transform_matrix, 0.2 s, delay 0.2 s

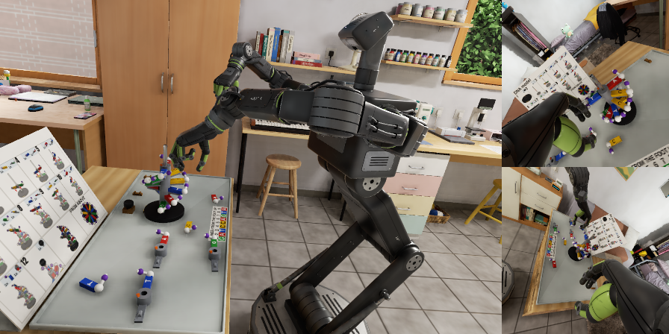R 358 -333 308, 0 0 -100, 71 70 0, 32, tips 15 23 124, 24 70 126, 6 70 125, -10 40 66, -21 39 60. L 542 19 204, 2 -2 -100, -96 28 -2, 32, tips 15 -23 124, 24 -70 125, 6 -70 125, -10 -40 63, -22 -40 58. Base. Camera 667 835 547, -32 -87 -37, -95 30 11
right matrix: -0.704 0.710 -0.002 0.358 0.710 0.704 -0.003 -0.333 -0.001 -0.004 -1.000 0.308; gripper: 0.032; thumb: 0.015 0.023 0.124; index: 0.024 0.070 0.126; middle: 0.006 0.070 0.125; ring: -0.010 0.040 0.066; little: -0.021 0.039 0.060
left matrix: -0.280 -0.960 0.018 0.542 -0.960 0.280 -0.018 0.019 0.012 -0.022 -1.000 0.204; gripper: 0.032; thumb: 0.015 -0.023 0.124; index: 0.024 -0.070 0.125; middle: 0.006 -0.070 0.125; ring: -0.010 -0.040 0.063; little: -0.022 -0.040 0.058
base: 0.000 0.000 0.000

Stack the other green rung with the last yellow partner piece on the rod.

right matrix: -0.704 0.710 -0.004 0.359 0.710 0.704 -0.003 -0.334 0.001 -0.005 -1.000 0.307; index: 0.024 0.071 0.126; ring: -0.010 0.040 0.065; little: -0.021 0.039 0.059
left matrix: -0.300 -0.954 -0.001 0.530 -0.954 0.300 -0.005 0.020 0.005 0.000 -1.000 0.096; gripper: 0.031; thumb: 0.015 -0.024 0.124; middle: 0.006 -0.071 0.125; ring: -0.010 -0.040 0.065; little: -0.022 -0.040 0.059
